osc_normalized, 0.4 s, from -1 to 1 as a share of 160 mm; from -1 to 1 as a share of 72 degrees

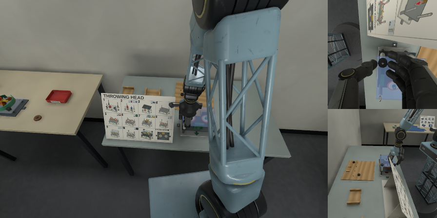R 494 7 972, 0 0 -100, 98 -18 0, 27, tips 0 -25 175, 30 22 178, 0 25 178, -30 23 178. Base. Camera 15 194 1713, 61 -8 -79, -12 -99 0

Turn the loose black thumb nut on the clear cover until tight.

[0.000, 0.000, 0.000, 0.000, 0.000, 0.000, 0.89, 0.000, 0.061, -0.022, 0.000, -0.023, -0.010, 0.000, -0.051, -0.009, 0.000, -0.030, -0.010, 0.000, 0.000, 0.000]
